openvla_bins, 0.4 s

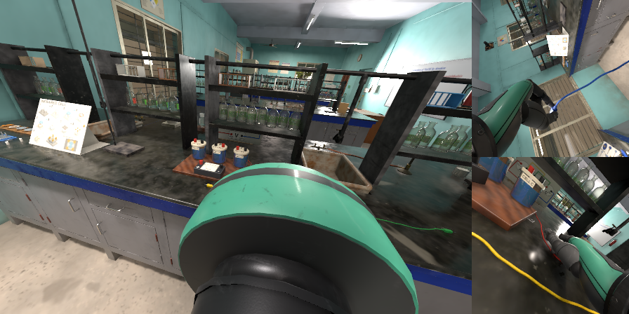R 147 188 773, 3 62 78, 26 -76 60, 0, tips 64 96 80, 23 80 105, 4 84 111, -14 78 105, -31 69 91. L -562 -4 -83, -96 27 5, 8 46 -88, 1, tips 15 -35 124, 16 -58 125, 7 -45 64, -10 -42 57, -22 -42 52. Base. Head -75 26. Camera 492, 8 -89 -45

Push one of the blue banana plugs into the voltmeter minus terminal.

128 128 128 128 128 128 0 128 128 128 128 128 128 128 128 128 128 128 128 128 128 128 128 128 128 128 128 128 0 128 128 128 128 128 128 128 128 128 128 128 128 128 128 128 128 128 128 128 128
